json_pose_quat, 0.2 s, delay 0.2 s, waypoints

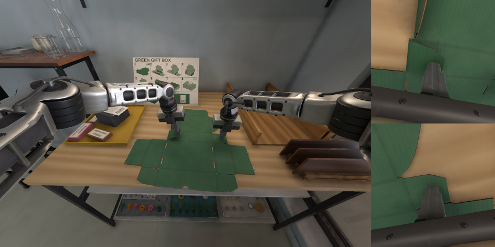R 540 -176 15, 3 0 -100, -10 -100 0, 0. L 559 44 42, 2 -17 -99, -11 -98 17, 0. Base. Head 0 40. Camera 124 0 449, 77 0 -64, 0 -100 0
{"right": {"position": [0.540, -0.176, 0.015], "rotation": [0.001, -0.999, 0.050, -0.017], "gripper": 0.000}, "left": {"position": [0.559, 0.044, 0.042], "rotation": [0.084, 0.995, -0.053, 0.013], "gripper": 0.000}, "base": [0.000, 0.000, 0.000], "head": [-0.001, 0.700]}

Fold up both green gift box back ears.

{"right": {"position": [0.540, -0.186, 0.020], "rotation": [0.000, -0.999, 0.050, -0.017]}, "left": {"position": [0.559, 0.036, 0.016], "rotation": [0.080, 0.995, -0.053, 0.013]}, "head": [0.001, 0.699]}
